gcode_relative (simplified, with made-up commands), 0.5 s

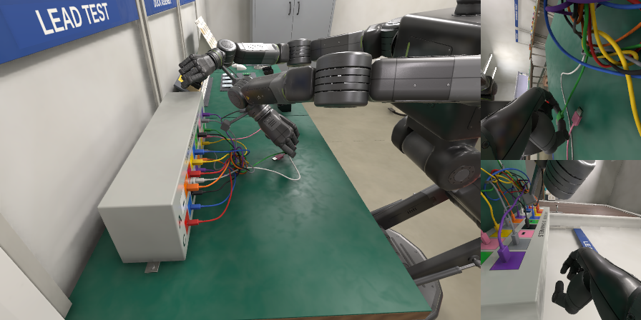R 731 -149 183, 83 31 -47, -13 92 37, 6, tips 17 32 106, 18 62 108, 6 43 74, -10 40 66, -21 39 59. L 407 -8 22, -53 -21 -82, 38 -93 -1, 4, tips 18 -35 106, 18 -62 107, 6 -45 64, -10 -43 56, -22 -42 52. Base. Camera 572 622 431, -2 -83 -56, -100 4 -2

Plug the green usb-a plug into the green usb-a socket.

T1 G91 G1 X0.0 Y0.0 Z0.0 A0.0 B0.0 C0.0 S6.1
T2 G91 G1 X11.5 Y-12.4 Z-0.5 A0.0 B-0.3 C5.4 S0.0
